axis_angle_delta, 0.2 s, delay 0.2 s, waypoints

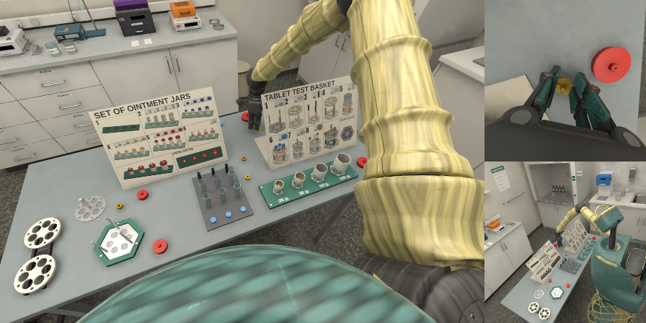R 841 -345 909, 0 0 -100, 84 -55 0, 28. Base. Head -20 51. Camera 122 -26 1602, 59 -21 -78, -34 -94 0

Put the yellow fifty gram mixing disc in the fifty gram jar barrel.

position: 0.0 0.0 0.1; gripper: 0.0
base: 0.0 0.0 0.0
head: 0.2 0.0
